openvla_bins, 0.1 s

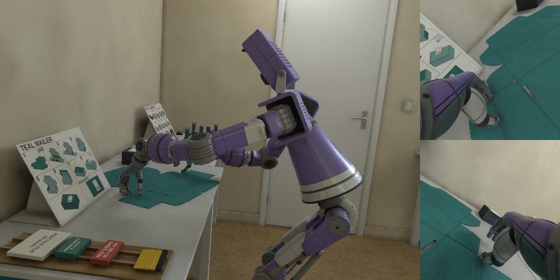R -161 148 1907, -50 78 39, -73 -61 30, 35, tips 15 24 124, 21 74 125, 4 74 125, -12 75 122. L -321 219 1514, 8 99 11, 88 -2 -47, 40, tips 15 -19 124, 20 -75 125, 4 -74 125, -12 -75 122. Base. Camera 1314, 6 -98 -19

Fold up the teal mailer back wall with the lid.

135 128 130 128 126 128 113 128 127 128 128 128 128 128 128 128 128 128 128 137 128 129 129 126 128 106 128 128 128 128 128 128 128 128 128 128 128 128 128 128 128
